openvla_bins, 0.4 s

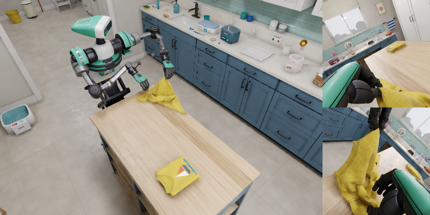R -133 -164 1796, 21 79 57, 77 23 -59, 32, tips 15 22 124, 21 69 125, 4 69 125, -13 70 121, -27 72 109. L 42 -236 1721, -2 96 26, -38 -25 89, 0, tips 15 -42 125, 21 -55 127, 4 -49 126, -13 -47 122, -27 -49 109. Base. Camera 1200, -5 -72 -69

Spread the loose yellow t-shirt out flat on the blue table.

135 131 146 114 148 121 70 128 129 128 128 127 128 128 128 129 128 128 128 128 128 128 128 128 128 128 128 128 0 128 128 128 128 128 128 128 128 128 128 128 128 128 128 128 128 128 128
